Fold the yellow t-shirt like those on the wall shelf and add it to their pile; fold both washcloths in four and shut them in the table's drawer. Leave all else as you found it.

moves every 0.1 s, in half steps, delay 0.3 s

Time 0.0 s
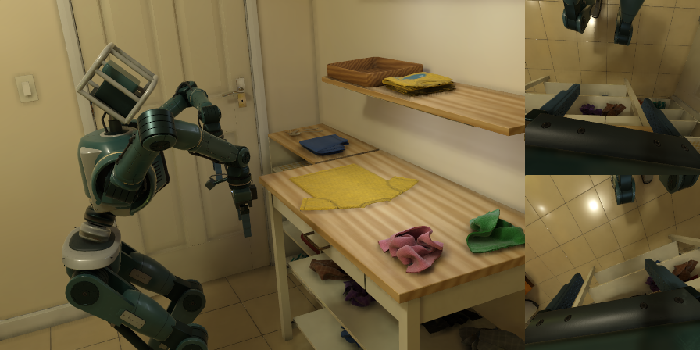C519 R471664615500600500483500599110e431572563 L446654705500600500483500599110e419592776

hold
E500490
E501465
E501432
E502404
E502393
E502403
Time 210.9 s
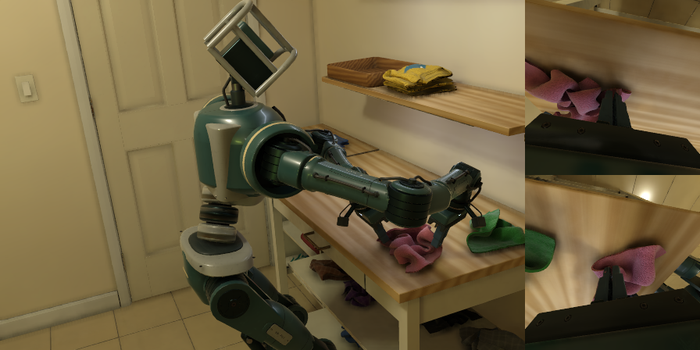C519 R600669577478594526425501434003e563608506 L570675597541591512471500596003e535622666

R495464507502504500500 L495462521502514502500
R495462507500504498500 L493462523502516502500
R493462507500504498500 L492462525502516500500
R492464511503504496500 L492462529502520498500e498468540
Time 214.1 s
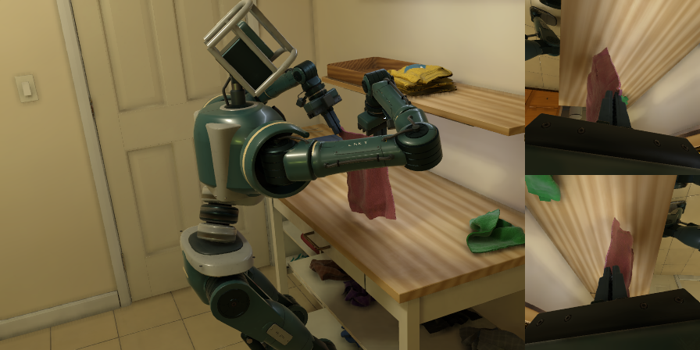C519 R572612623511590542411528463003e575585529 L550614671542588479582473551003e481594735

R486488524503504496500 L494490529505512497500
R491492519 L495490523503510496500
R492494515 L497492518502508498500
R494496511500502498500 L498496512502506500500
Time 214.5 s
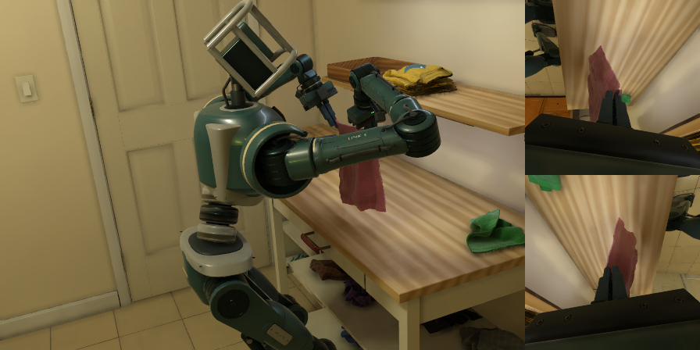C519 R568609630516589543411532466003e576580536 L548610680542588477586469539003e473594737

R497496508 L499496508502504500500
hold
hold
R500500500 L500500500
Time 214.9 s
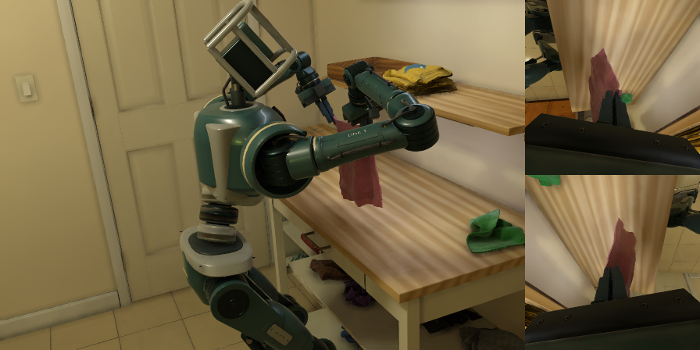C519 R566607633518589543411533468003e577579540 L547609684542587476588467533003e470594737

hold
hold
E504499
E523495
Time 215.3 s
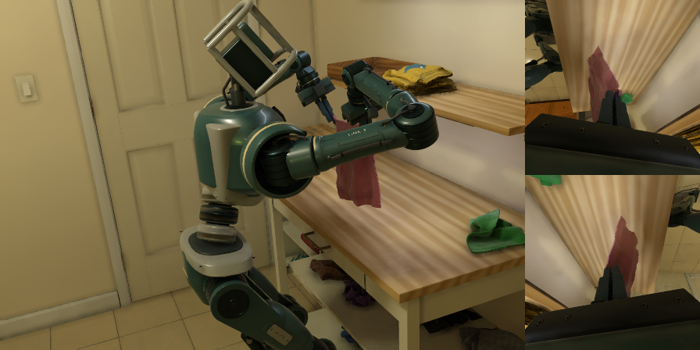C519 R566607634518589543412534468003e577578541 L547608685542588476589467532003e470594737

E550490
E572486
E573486
E552490
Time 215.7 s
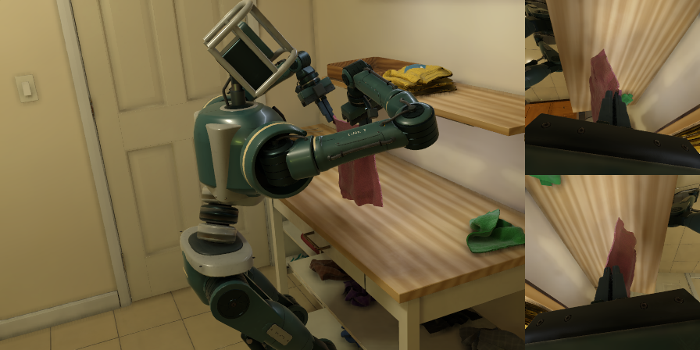C519 R566607634518589543412534468003e577578541 L547608685542588476588467532003e470594737

hold
hold
hold
hold
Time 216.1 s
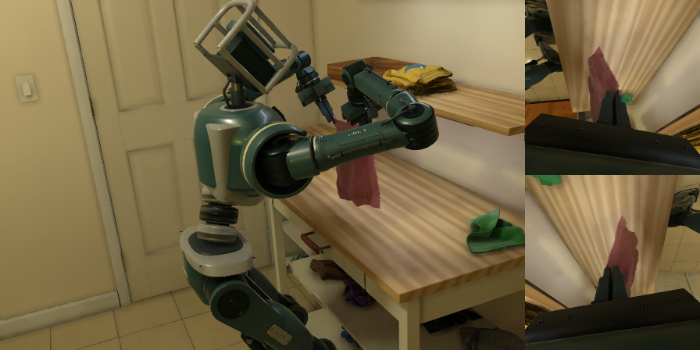C519 R566607634518589543412534468003e577578541 L547608685542588476588467532003e470594737

hold
hold
hold
hold
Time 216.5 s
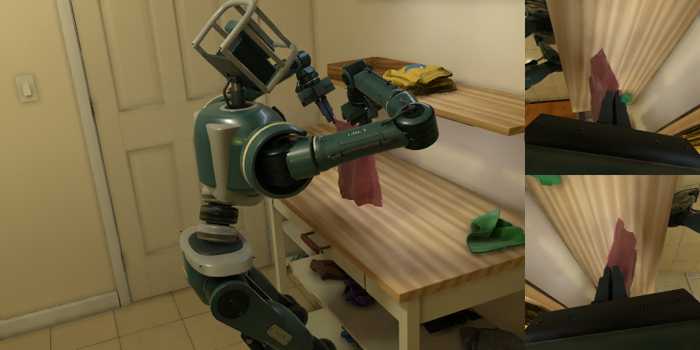C519 R566607634518589543412534468003e577578541 L547608685542588476588467532003e470594737

hold
hold
hold
hold
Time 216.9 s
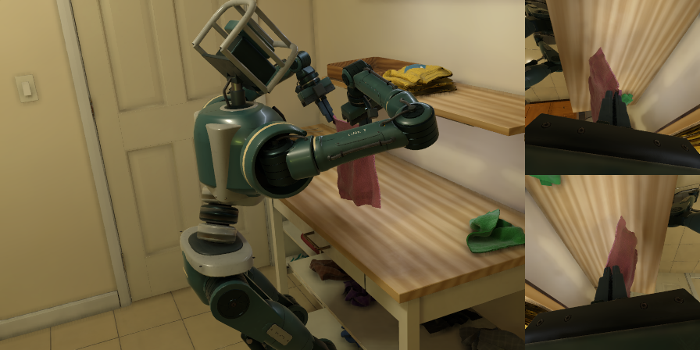C519 R566607634518589543412534468003e577578541 L547608685542588476588467532003e470594737

hold
hold
hold
hold
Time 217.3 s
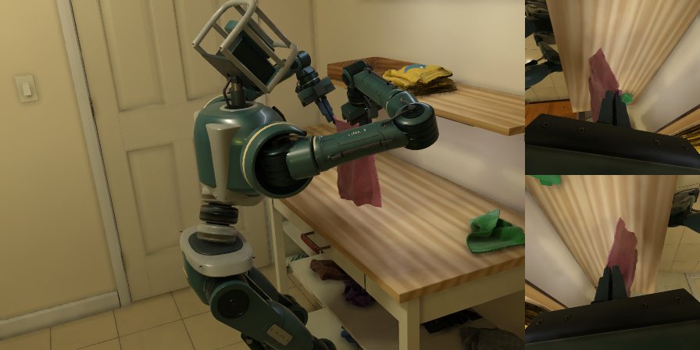C519 R566607634518589543412534468003e577578541 L547608685542588476588467532003e470594737

hold
hold
hold
hold
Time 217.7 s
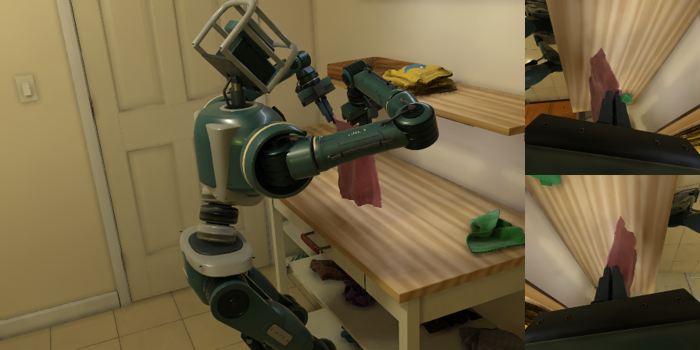C519 R566607634518589543412534468003e577578541 L547608685542588476588467532003e470594737

hold
hold
hold
hold
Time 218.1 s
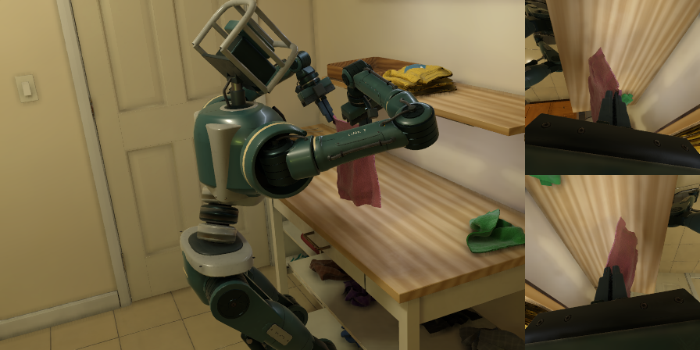C519 R566607634518589543412534468003e577578541 L547608685542588476588467532003e470594737

hold
hold
hold
R496500498 L496502500
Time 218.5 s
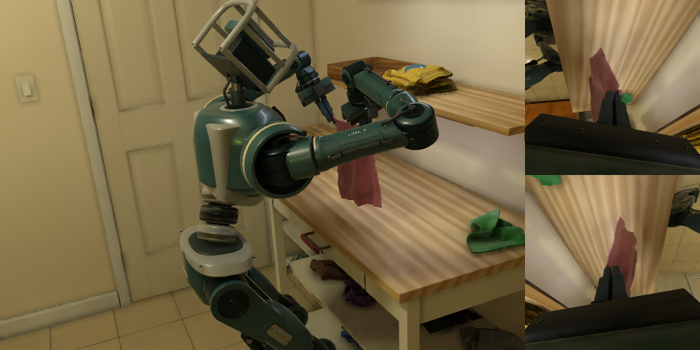C519 R566607634518589543412534468003e577578541 L547608685542588476588467532003e470594737

R493502496 L492502498
R489504494499500502500 L488504498499500502500
R486506492 L484506496
R481508490500500504500 L478508495498500504500
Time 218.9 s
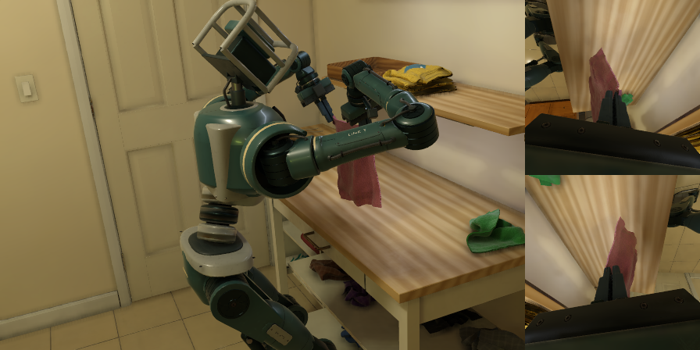C519 R565607634518589543412534468003e577578541 L547609685542588476588467532003e469594737

R477510488500500504500 L473510495498500504500
R474514488499500506500 L472514494497502505500
R474518488497500505500 L472518494497502505500
R479522489496500507500 L475522496498500508500
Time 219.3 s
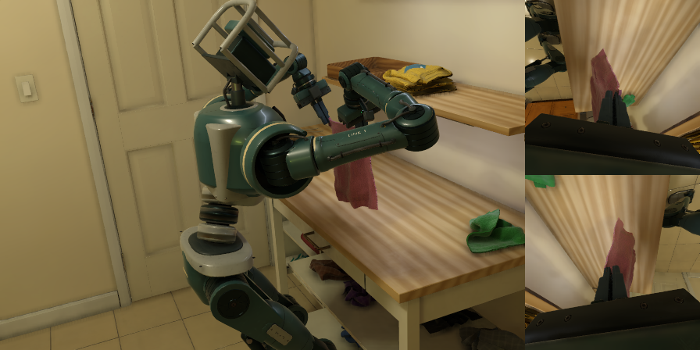C519 R562609632516589542411531467003e577579540 L543610684540588475589469533003e467595737

R483526489498500508500 L480526496498500508500
R492530493499500506500 L488530498499500506500
R501532498 L497530501498500504500
R506536501 L504534505
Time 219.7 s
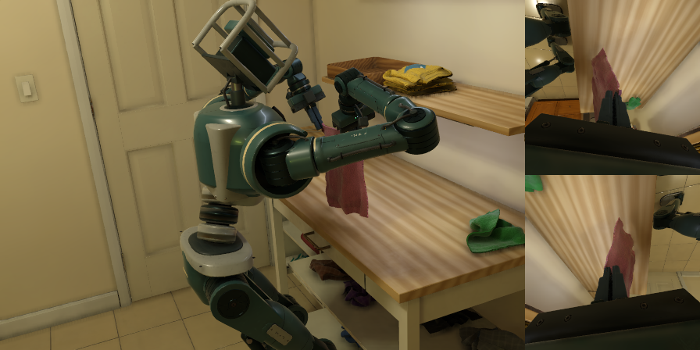C519 R557613629512591541410527467003e577580539 L537614682536589473590473533003e462595738

R510540503 L509538505e490502501
R516540504 L514540508
R518538505 L519538508
R519536506 L519536508
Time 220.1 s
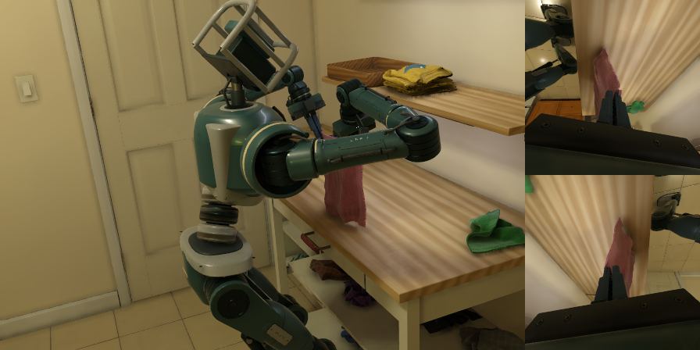C519 R557621629510591540409525466003e578585538 L537621682534590472591476533003e459597738

R521532507501500498500e501514494 L520532509502500496500
R524528506500500496500e500508500 L522528510
R526526507501500494500 L526526512502500496500
R529526509 L529526513503500495500
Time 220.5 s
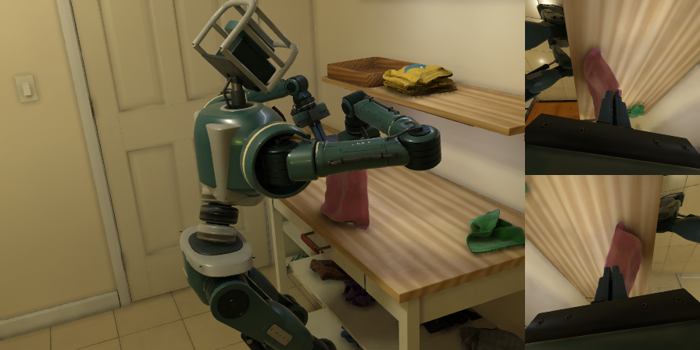C519 R560629631510591540409525466003e578590538 L540630684534590472591475533003e459598737

R533526511502502496500 L532524513503500495500
R535524510503502495500 L534522514503500495500
R535524510501500494500 L535524515503500495500
R537522511501500494500 L535522515503500495500
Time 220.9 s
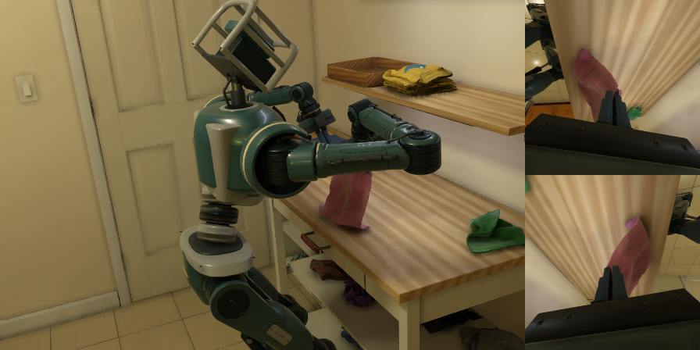C519 R566634633512590541410528467003e578592538 L546635686537589473590472533003e461600737

R536522513501500494500 L535522515503500495500
R535522512503500495500 L537520516
R535520512503500495500 L537520516503500495500
R535520510 L534520514503500495500
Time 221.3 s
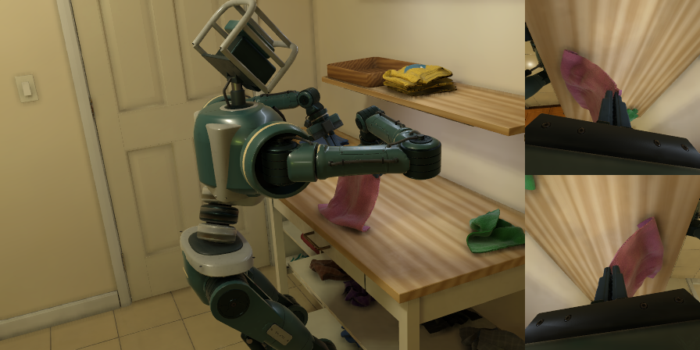C519 R573639635516589542411531467003e579596538 L553640688540588475589469532003e464602737

R535520512500500496500 L534520514501498494500
R535520512501500494500 L534520516501498494500
R535520512503500495500 L534520516503500495500
R535518510503500495500 L534518514503500495500
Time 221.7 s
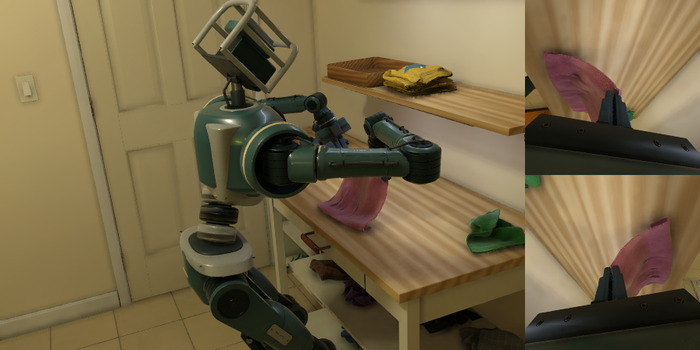C519 R581644638518588544412534467003e579599539 L561645691543587475588465532003e469605737

R537518511501500494500e501504507 L535516515503500495500
R537518511501502494500e501500510 L535518515503500495500
R535518512501502494500 L535518515503500495500
R533514511501500494500 L532516513e518506496
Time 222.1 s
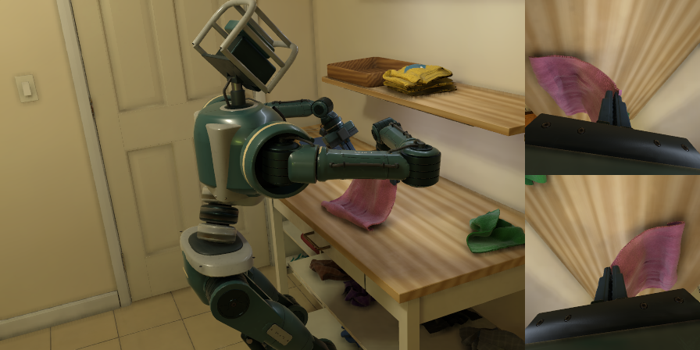C519 R588648641521587545413538468003e579601541 L568649694546585477587462532003e472608736

R531512510503500495500 L529512513502500496500e515500497
R527512508502500496500 L526510512503500495500
R524510506502500496500 L522508510
R518506505 L517506507501498498500
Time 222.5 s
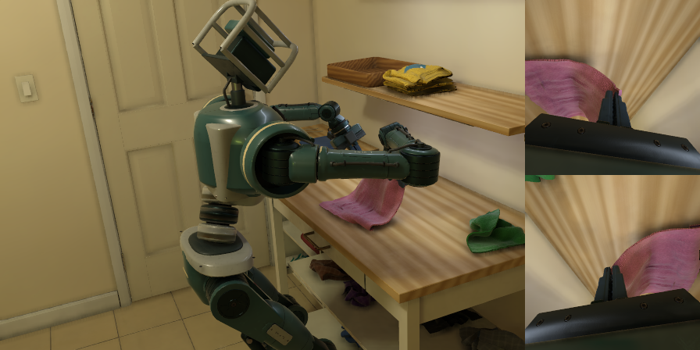C519 R595652643525586546414541469003e579602543 L575653696548585477586459531003e477610735

R514504503499500497500 L512506507501498498500
R512502502499500497500 L509504505501500498500
R509502500 L505502503
R504502500
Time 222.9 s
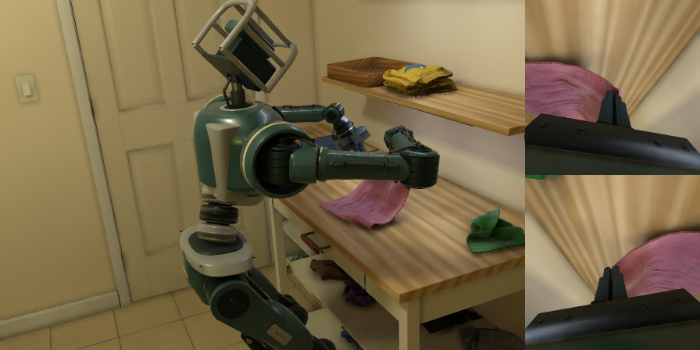C519 R599654645526585546415543469003e579603544 L579655698550584479585457531003e480610734

hold
hold
hold
hold
R499498497 L497500501501500498500
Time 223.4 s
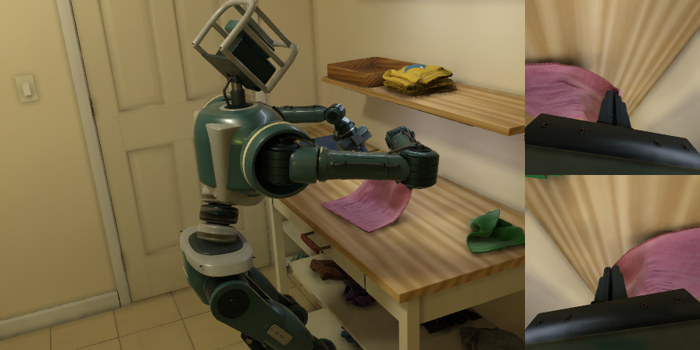C519 R600654645527585546416544469003e579604545 L580655698551583479585456531003e481611734

R497498496501500498500 L496498500
R495496497502500496500 L492496498501498498500
R493496496 L488492496
R489496494502498496500 L485492494502498496500
R486494492503498495500 L481492492501500494500
R482496490503498495500 L476492489501498494500
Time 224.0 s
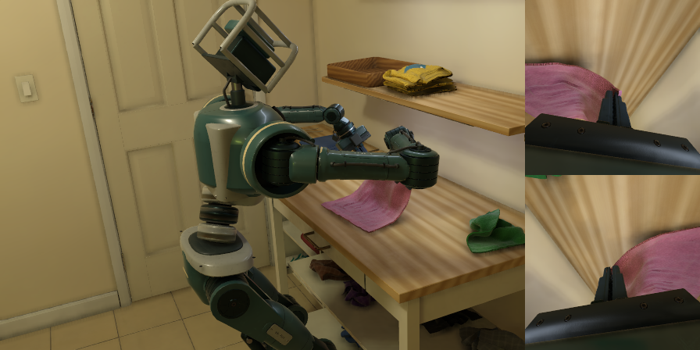C519 R599654645528584547416545469003e579604545 L580655698552583479584455531003e480611734

R479496489501498494500 L472490489504498493500
R479498489502498492500 L471492487504498493500
R478498490504498493500 L471494487502498492500
R478500490504498493500 L471496487501498494500
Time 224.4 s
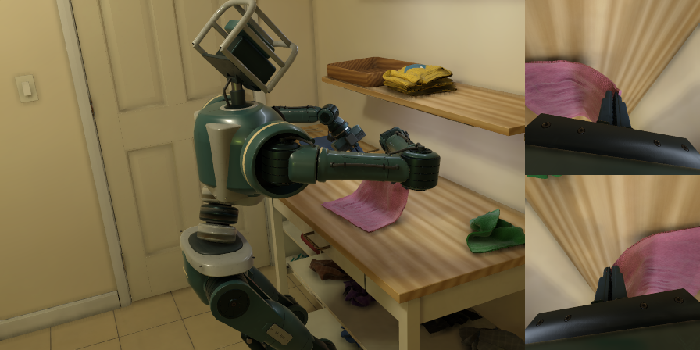C519 R596653644529582548418548469003e579604542 L576653696555581481582452531003e475610735

R478500490502498492500 L471498487503498495500
R478500490501498494500 L471500487503498495500
R476502489503498495500 L468502487501498494500
R476506489503498495500 L469504486501498494500
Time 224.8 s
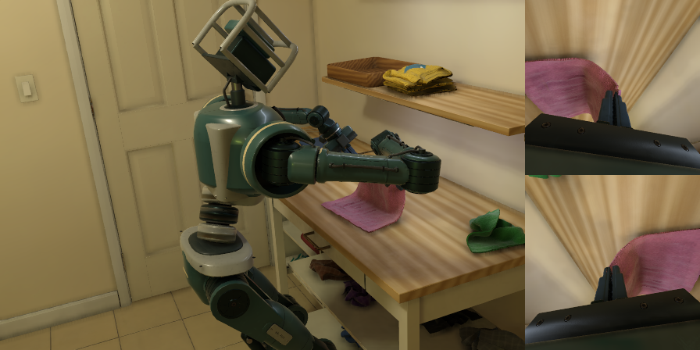C519 R592653641533579551421553469003e578605539 L569652693559579483579447532003e469609736

R477510488503498495500 L467508485503498495500
R478512490503498495500 L469512486503500495500
R478512490501498494500 L469514486503500495500
R478514490501498494500 L469516486503498495500
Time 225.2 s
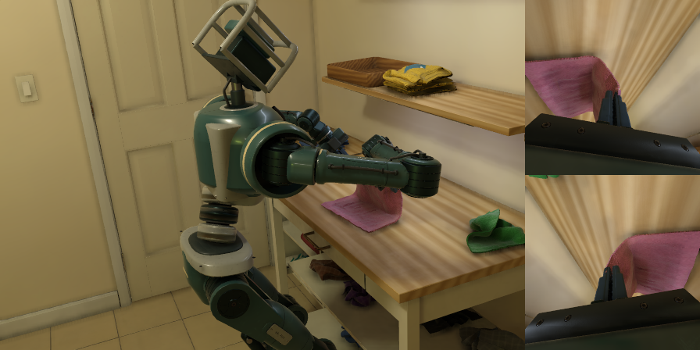C519 R586653639536577552424557469003e577606536 L562652690563576486576443532003e463608737

R478516490503498495500 L467518485503498495500
R478516490503498495500 L469518486503498495500
R478516490503498495500 L471518487501498494500
R481516492503498495500 L474518488500498496500
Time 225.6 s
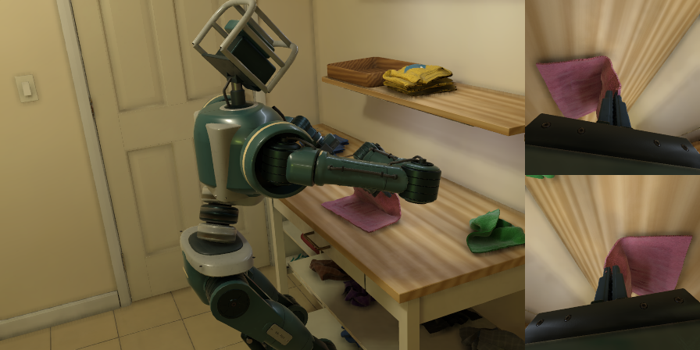C519 R581656637539575554427561468003e576609534 L556655687567574488573439531003e457608736

R481518492501498494500e497510496 L474518488502498496500
R481518492501498494500 L476520489503498495500
R483516493503498495500 L476522489503498495500
R483520493502498496500 L478522490502498496500
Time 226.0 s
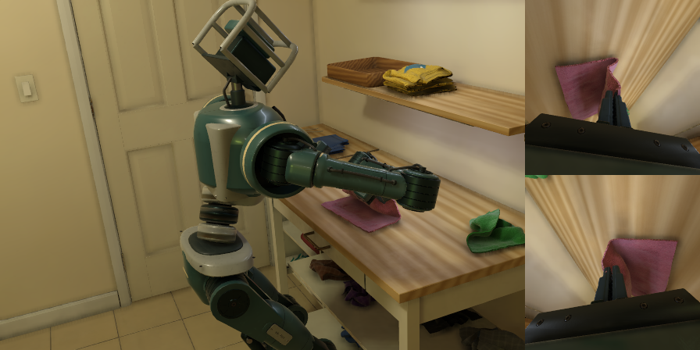C519 R577660635541572556430564469003e575613532 L549659684570571490570436532003e453608736

R483522493502498496500 L478524490502498496500
R485522494503498495500 L480526491503498495500
R486522492503498495500 L481528492
R488522493502498496500 L483526493502498496500
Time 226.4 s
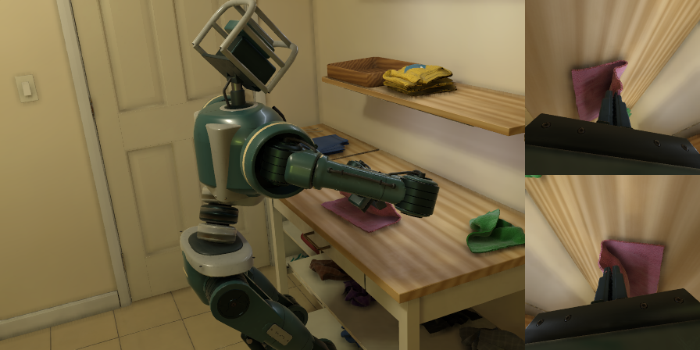C519 R573664633542570558433567468003e574616531 L544664682572569492567433532003e450609736

R490518497502498496500 L487520495502498496500
R492516498 L489516494
R495512497501500498500 L490514497501500498500
R496508498501500498500 L494510499
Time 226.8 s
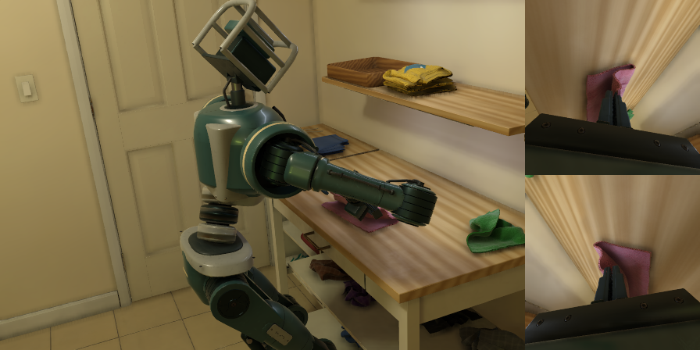C519 R570669632544567560435569469003e572620530 L540670680574567494565431531003e449611735

R498504499 L497506501501498498500
hold
hold
L500500500
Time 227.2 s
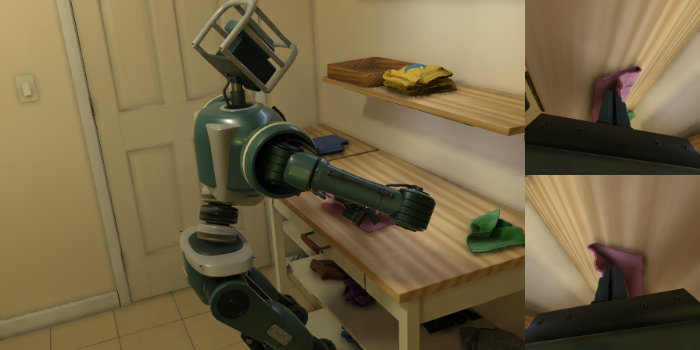C519 R569671632544566560436571469003e571623530 L538673679575566495564429531003e448612734

hold
R498500499
L498500499499500502500
R495502497 L496502498
R493504496 L495502497498500504500
R491504495 L493504496496502507500
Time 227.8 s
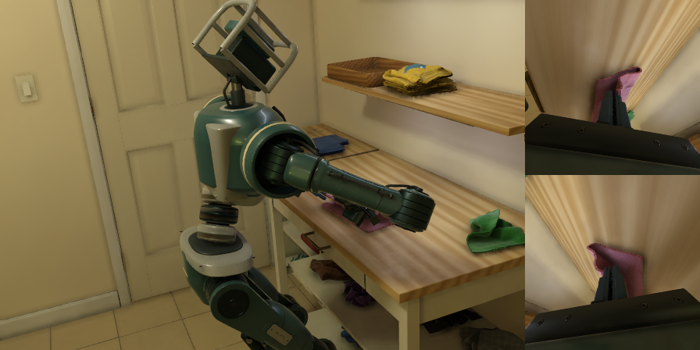C519 R568672632545566560437571469003e571623530 L538673679576565496563429531003e448613734

R489504494 L492504498496502507500
R488504496 L494504499497500505500
R488504496 L496502498
R489502494
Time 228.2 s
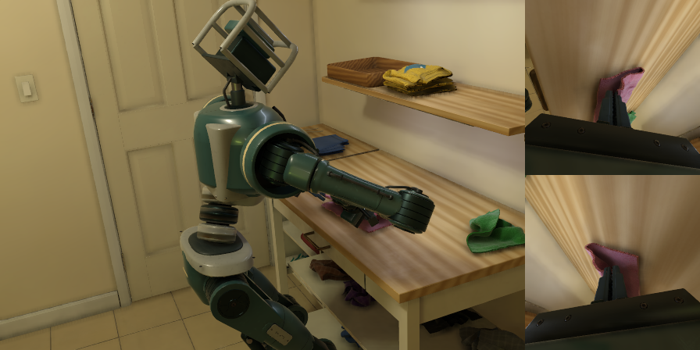C519 R567672631545566560436571469003e571624529 L537674678573568494566432532003e448612734

R493502496
hold
hold
hold
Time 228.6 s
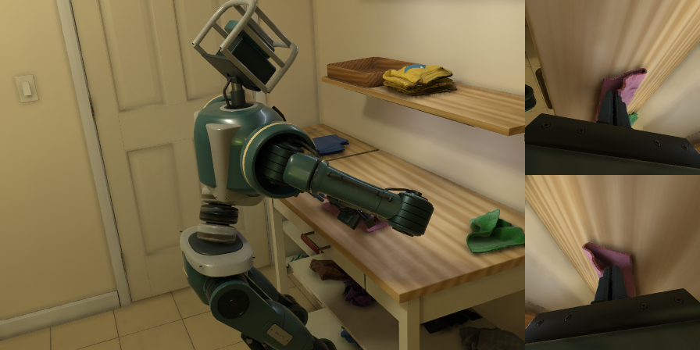C519 R565673630545566560437571469003e570625529 L536674678572569493567434533003e448612735

R500500500498500499510 L498500499499500502510
R500498500498500499508 L498502499498500504508
hold
R498500499 L500500500
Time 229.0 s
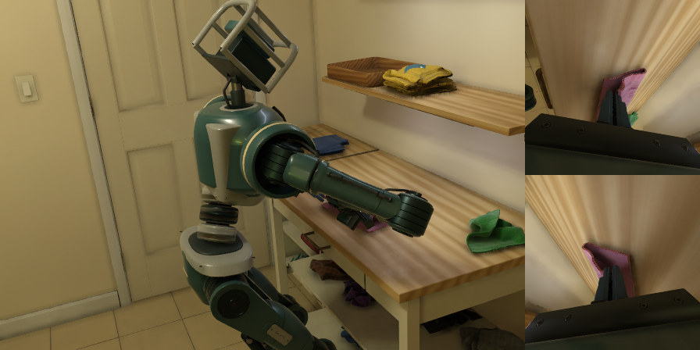C519 R564673630545566560436571469004e570625529 L536674678572570493567434533003e448612735

R498500499
hold
hold
hold
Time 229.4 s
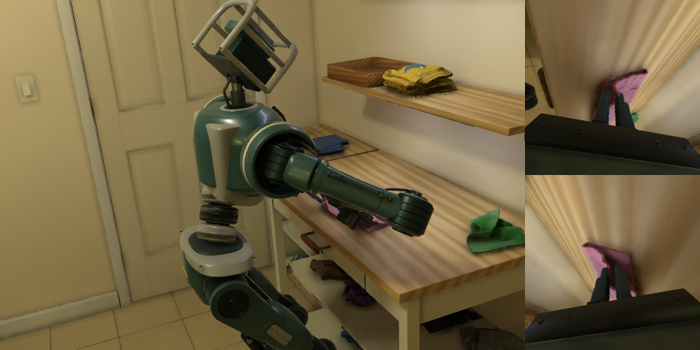C519 R564673630545567560437571469011e570625529 L536674678571570493568435533011e448612735

hold
R499500497500500500505 L497500501500500500505
R497500494500500500506 L496502503499500502506
R495500488499500502500 L496502503
R494500485 L498500504
R496498491
R497500496
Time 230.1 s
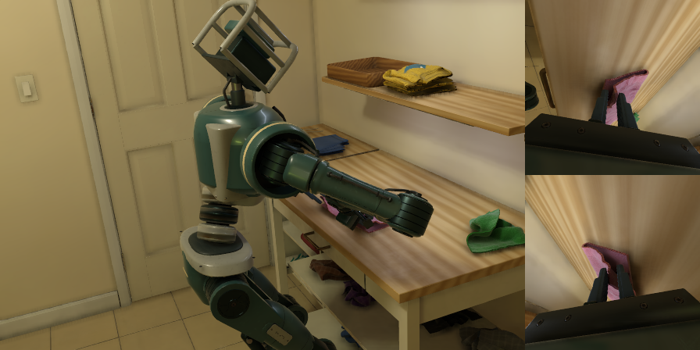C519 R564673629545567560437571469017e570625529 L535675678570571492569436534017e448611735

hold
hold
R500500500499500502507 L498500499499500502507
R500500500498500504506 L498500499500500504506
R500500500496500507500 L499500502499500506500
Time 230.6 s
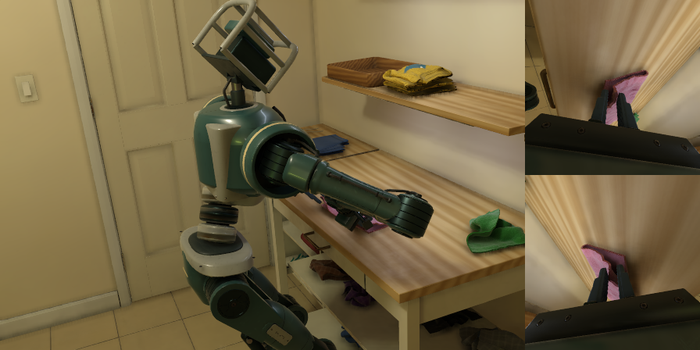C519 R563673627544567559436570468017e569625527 L535675679570571492569436534017e447611735

R498500499493502508500e511484508 L500502500498498508500
R498500499492502511500 L499502502498496512500
R498502499491502513497 L496500500499498515500
R499502497487502516500 L494500499498498517500
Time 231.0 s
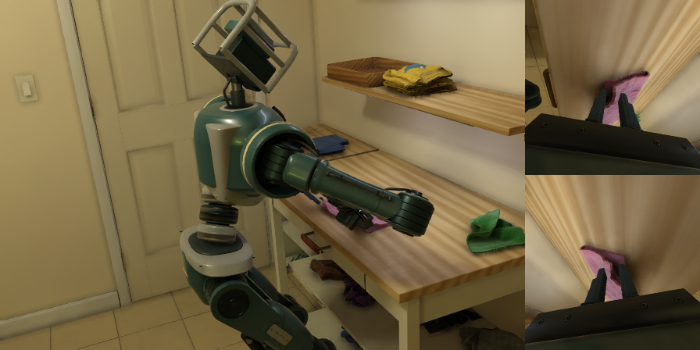C519 R563673627542570558434567467023e570624527 L535675679567573492571439534023e448611735

R497502496486504517500 L494500499497496519496
R496502498486504517500 L496502500498496521500
R496504498486502517500 L496502500498498520497
R497502496487502516500 L496502500497496519500e523498503
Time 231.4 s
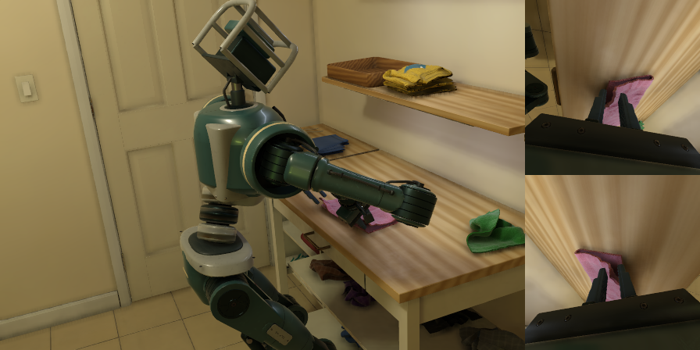C519 R562673626535579551426557463020e572620530 L534675678558581492577448537023e450611735

R497502496487504516497 L496502500497496519500
R496502498487504516500 L497502501498498520500
R496504498487502516500 L496502500499498518500
R495502497488500514500 L496502500499498518500
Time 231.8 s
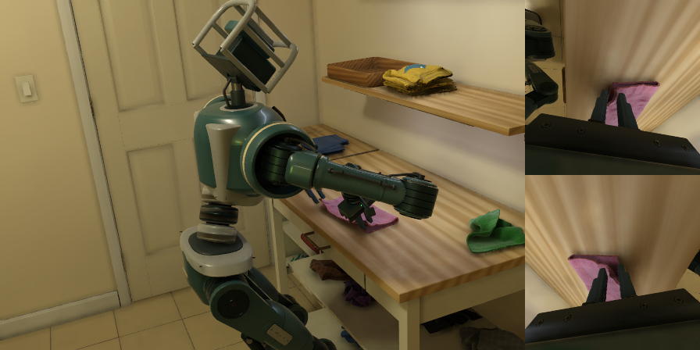C519 R561674626525587542419543460020e574617533 L533675678546588492583461541018e455612736

R495502497487500511500 L496502500500498516500
R496504495486502513500 L496502500499498515500
R497504496486502513500 L496504500498498517500
R496502498489502512500 L496504500499498518500
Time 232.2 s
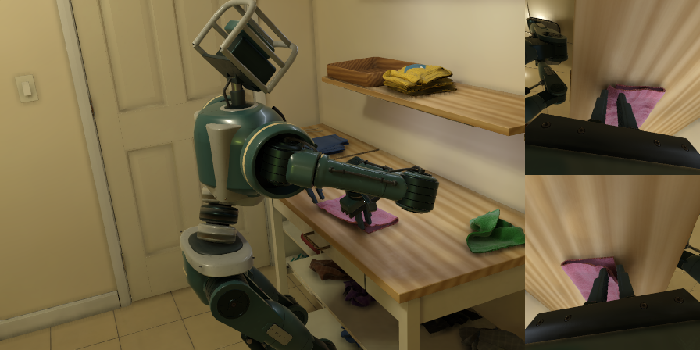C519 R560674625516593533415530457017e576615536 L532675678533594491587473542018e460613736

R496502498489502512500 L497502501500498516500
R496502498486502513500 L498502499499500515500
R498504499486500513500e506490519 L498504499499500515500
R498506499 L498506499499500511500
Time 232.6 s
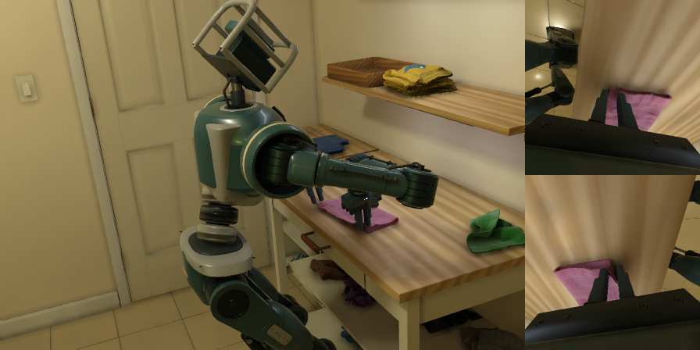C519 R560675624507597523412517456017e577614540 L531676678521597491589485543018e464614735

R498506499498500504500 L500506500500500504500
R500506500 L499508502
R502508501 L500508500
R500508500 L500508500
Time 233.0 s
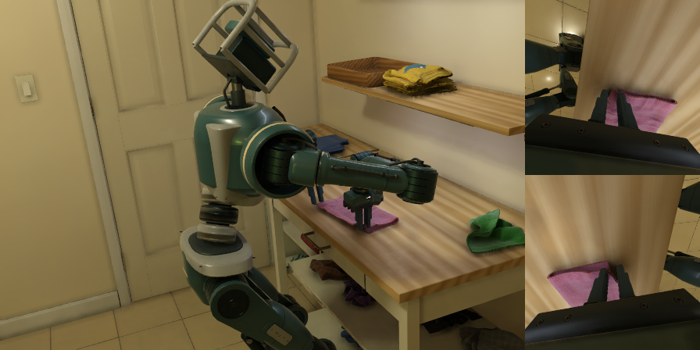C519 R559676624500599516411507455017e578613543 L531677678512599490590493544018e469615735

R500506500 L500506500
hold
R500502500 L500502500
hold
